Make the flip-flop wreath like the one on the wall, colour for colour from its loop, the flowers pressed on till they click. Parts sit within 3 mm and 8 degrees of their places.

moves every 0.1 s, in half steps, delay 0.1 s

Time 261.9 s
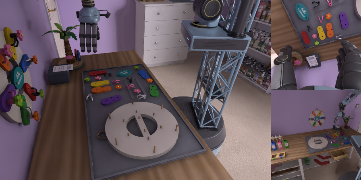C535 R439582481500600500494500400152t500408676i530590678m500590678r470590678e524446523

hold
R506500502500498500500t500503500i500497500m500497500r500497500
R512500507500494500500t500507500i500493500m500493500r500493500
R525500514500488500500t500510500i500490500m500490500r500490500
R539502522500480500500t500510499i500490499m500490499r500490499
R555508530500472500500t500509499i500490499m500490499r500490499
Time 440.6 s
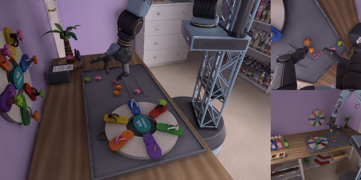C535 R467612447468594511419467549047t500464676i530624657m500534678r470624657e550451467

R500502500494498483500t500501500i500500499m500499500r500501500
R503508499492498476500t500501500r500501500e438500560
R502522501489498472500i500502498e429512556
R503538497488496470500i500503497e419528548
R501550496489496472500i500503497e422538536
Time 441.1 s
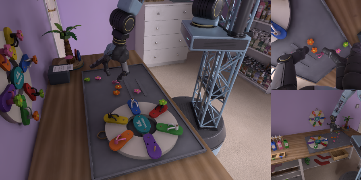C535 R468614446483598505415483549044t500465676i530620661m500532678r470625657e538451478

R501554498493498478500i500505496e430542524
R503548499494500487500
R501540498496500494500i500505496
R500526500i500504496
R500512500i500502498
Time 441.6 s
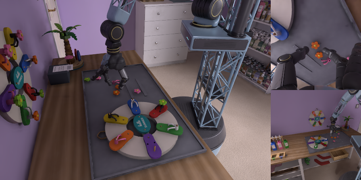C535 R469627446499600500412500548044t500465676i530623659m500532678r470623658e522461483

R502502501500500500500r500502498
R502500501
hold
hold
hold
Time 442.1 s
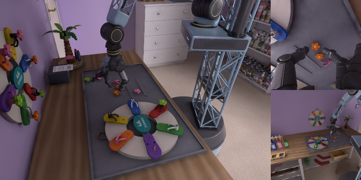C535 R469628445500600500412500548044t500465676i530625656m500532678r470623659e521462482

R500514504
R504530506
R502536505501500498500
R501530503
R500522500
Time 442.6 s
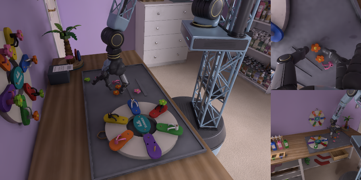C535 R469634446500600500412500548044t500465676i530625656m500532678r470623659e519465481

R500516500
R500508500
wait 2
Rt500501500m500498500r500502498
Rt500505500m500495500
Rt500508500m500492500
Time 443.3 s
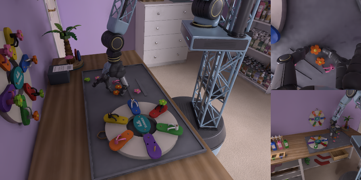C535 R469637446500600500412500548043t500466676i530625656m500532678r470623659e517468480

Rt500511500m500490500
Rt500508500m500493500
Rt500502499i500498502m500494498r500502498
Rt500506497i500493506m500486494r500498502
Rt500509496i500493506m500482493r500494505
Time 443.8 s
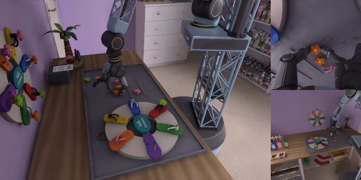C535 R469637446500600500412500548032t500472676i530625657m500527679r470622660e517468480

Ri500493506m500484494r500492507
Rt500513496i500492506m500483494r500492506
R500498500i500492506r500493505
R500492500i500492506r500494504
R503482497i500492505r500494504
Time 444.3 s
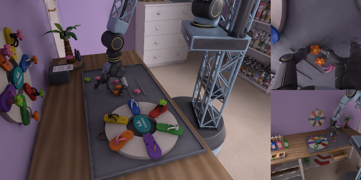C535 R469637446500600500412500548030t500471675i530613666m500525678r470612668e517468480

R508466490500502500500
R515454482500504500500
R529448469500506500500i500495502r500498501
R543448450500508500500i500494503
R558454433500510500500i500494503r500498501
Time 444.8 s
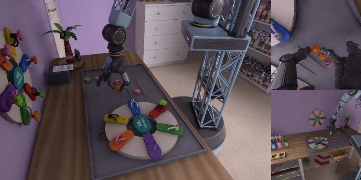C535 R473628442500600500414500551030t500471675i530604672m500525678r470605672e524461480

R566464423500512500500i500494503r500497501
R562478428500510500500
R554492439500508500500i500496502r500497501
R540502453501508498500r500495502
R528506466
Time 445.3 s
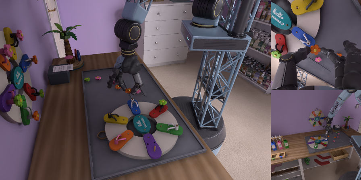C535 R488620424500600500419500559030t500471675i530596676m500525678r470601673e538456470

R515508482500502500500m500483495r500495502
R507506494
hold
hold
hold
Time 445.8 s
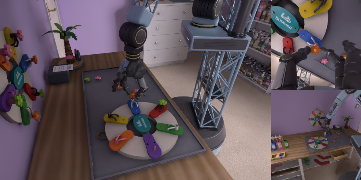C535 R492621419500600500421500561030t500472675i530595677m500526678r470595676e540457466

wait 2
R497504501
R497510503501502503500
R497510503
R500508500502500501500
R500506500
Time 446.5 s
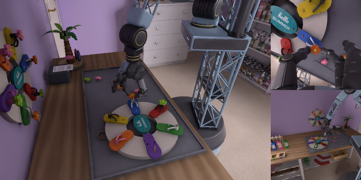C535 R492623420499600501421499561030t500472675i530595677m500526678r470595676e540458465

R500508500
R500512500
R500518500
R500516500
R500512500
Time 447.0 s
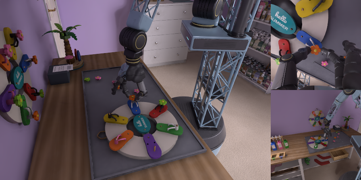C535 R492626420499600501421499561030t500472675i530595677m500525678r470595676e539460464

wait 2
R499506502t500508498m500486496
R499502502t500503499m500495499
R500502500t500499500m500501500
R500500500
hold
Rt500499500m500501500
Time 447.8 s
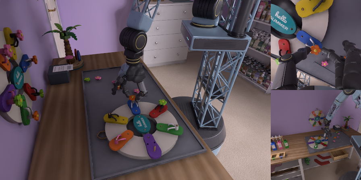C535 R492626420499600501421499561034t500470675i530595677m500528678r470595676e539460464

Rt500497500m500503500
Rt500494500i500510495m500506500r500510495
Rt500494500i500517491m500504500r500519489
Rt500501501i500528481m500497500r500528482
R500492500t500504501
R500480500m500495500
R499462502t500505500m500495500
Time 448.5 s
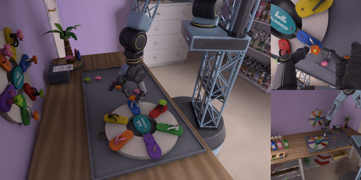C535 R492626420499600501421499561038t500467676i530620661m500529678r470621660e539460464

R497452507500502500500t500501500m500499500
R482464534500516500500t500505499i500499501m500494499r500499500
R464484565500532500500t500502500i500501500m500499500r500500499
R447498591502544501500t500502499m500498499r500501499
R442500606502550501500t500506499i500496503m500492498r500498502
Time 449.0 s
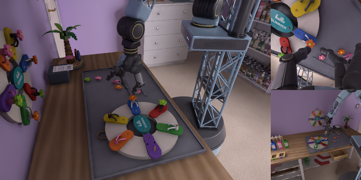C535 R488617427499600501429498570028t500472676i530624657m500523678r470623658e542454470

R440502610502552501500t500501500i500499500m500499500r500501500
R439506612504552501500t500504499i500500499m500495499r500497502
R443514607504550501500t500499500i500503497m500504501r500502499e464508527
R446522599502548501500i500503497e458514525
R451528588502540501500t500499501i500503497e461520517
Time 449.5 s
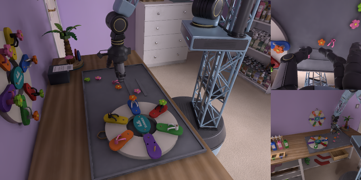C535 R472618455499600504469496595021t500476675i530618663m500519677r470622659e534454478

R460530568502532501500t500499501m500502501
R474532546502522501500
R485530528502514501500
R492520514i500506495
R499510504
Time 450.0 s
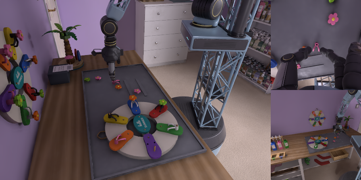C535 R463627472501600505496495600026t500474676i530615665m500524678r470624657e525460480

hold
Ri500505496
Ri500505496
Ri500505496
Ri500504496
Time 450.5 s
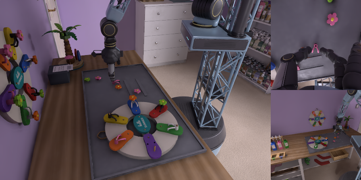C535 R463628472500600505496495600026t500474676i530620661m500524678r470624657e524461480

hold
hold
R501514503
R501528503
R499534502
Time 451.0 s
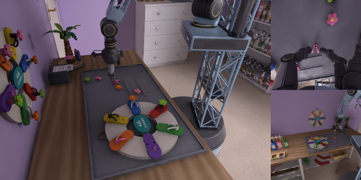C535 R463629472500600505496495600026t500474676i530624657m500524678r470624657e523461480

R500532500499500502500
R500524500
R499516502
R499508502
hold
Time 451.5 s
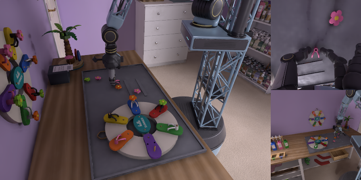C535 R463636473500600505496495600026t500474676i530624657m500524678r470624657e519466479

hold
Rt500502500m500498500
Rt500505500m500495500
Rt500505500m500495500
Rt500505500m500495500
Rt500505500m500495500
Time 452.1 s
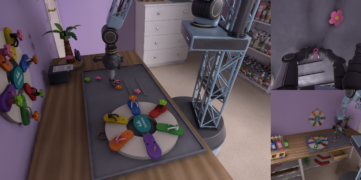C535 R463637473500600505496495600018t500478676i530624657m500519678r470624657e519466479

Rt500505500m500495500
Rt500505500m500494500
Rt500502499i500499501m500496498r500499501
Rt500502498i500495505m500495497r500494505
Ri500493506r500493506
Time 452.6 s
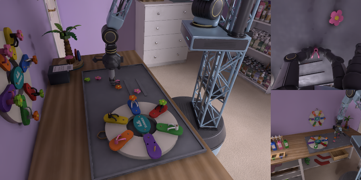C535 R463636473500600505496495600012t500481676i530624657m500516679r470624657e519466479

R500498500i500493506r500492506
R501490498m500496499r500492506
R501482496500498500500i500495503r500493505
R507468488502494501500
R512456475502488501500i500496502
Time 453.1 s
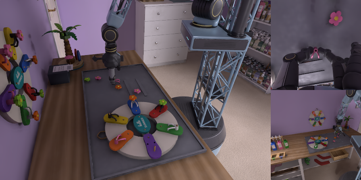C535 R463634472499600505495495600012t500481675i530614665m500516678r470613666e520465479

R521448450499480502500i500497502
R528448434499472502500
R537452411499462502500
R543458394499454502500
R546468387499452502500
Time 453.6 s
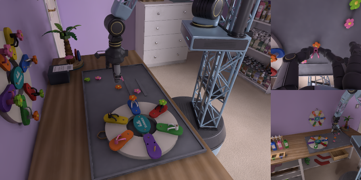C535 R470621455496600504470495595012t500481675i530611667m500516678r470611667e532456476

R547478385499452502500
R549488384499452502500
R549492384497450503500
R549496384497450503500e516508476
R547498385497450503500
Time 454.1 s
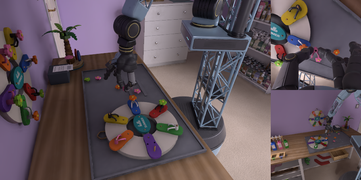C535 R483616424493600501430494572012t500481675i530611667m500516678r470611667e543455467

R545500384497450501500
R547500385496452500500
R547500385496452500500
R547500385495450502500
R548500383496450500500
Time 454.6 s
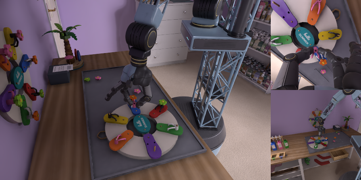C535 R496616392492600495406494533012t500481675i530611667m500516678r470611667e546460459

R549500384496452500500
R546502387496452500500
R544504393496454500500
R536508407496460499500
R530514424496468499500
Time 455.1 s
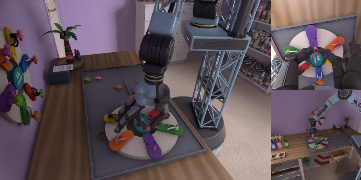C535 R508617362496599490401494489012t500481675i530611667m500516678r470611667e546469449

R522518444496476499500
R516518463496484499500
R507514481496492500500
R502506494
R502502501500500500500
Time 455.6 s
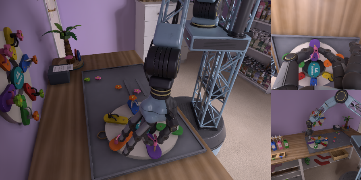C535 R513621350498599487404494472012t500481675i530611667m500516678r470611667e543478444

hold
hold
R499500502
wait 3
R501504503499500502500
R501510503498500506500
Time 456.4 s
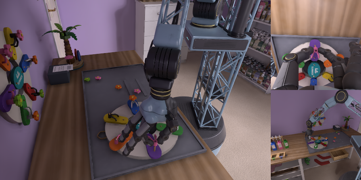C535 R513621350498599487404495473012t500481675i530611667m500516678r470611667e543478443

R502512501
R500514500
R497518501
R500520500
R501518498
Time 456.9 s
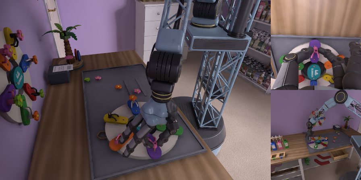C535 R513625351496599486404492473012t500481675i530611667m500516678r470611667e544479442

R500518500
R500516500
R502512501
hold
hold
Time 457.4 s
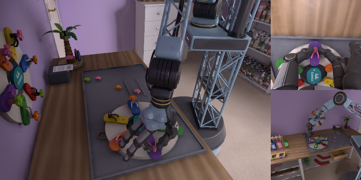C535 R513630350496599486404492473012t500481675i530611667m500516678r470611667e544482440

R499500502
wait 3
Rt500501500m500497499
R500498500t500499500m500499500
Rm500501500
Rt500499500m500501500
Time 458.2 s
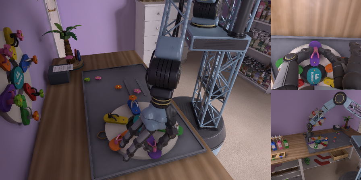C535 R513630350496599486404492473012t500481675i530611667m500516678r470611667e544482440

Rt500499500m500502500
Rt500499500
Rt500495500i500501499m500505500r500501499
Rt500494500i500507495m500506500r500507495
Rt500494500i500510493r500510493
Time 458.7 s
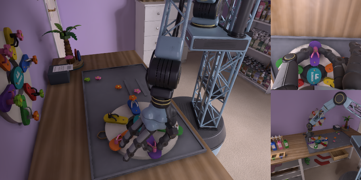C535 R513630350496599486404492473017t500479675i530611667m500519678r470611667e544482440

Rt500495501i500510493r500510493
R499496502i500507494r500506495
R499490504t500495500i500504496m500504499r500503497
R500482506t500493500m500507500r500503497
R495472519t500492500m500509500r500505496
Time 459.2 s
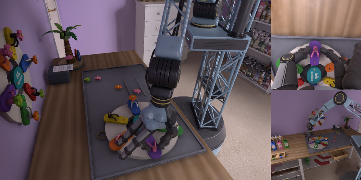C535 R512629351496599486404492473029t500472676i530622659m500524678r470621660e544481441

R486464535502500501500t500495500i500501499
R478460558503500499500r500503497
R470464576503498497500
R462472597505498498500
R457480610504498500500e468456567
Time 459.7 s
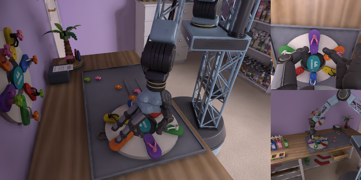C535 R508620362496599487404493472045t500465676i530624657m500533678r470625657e542472450

R455488616504498500500e464460570
R452494617505498498500e466466564
R455498616506498496500
R455500616505496498500
R456502618505496498500
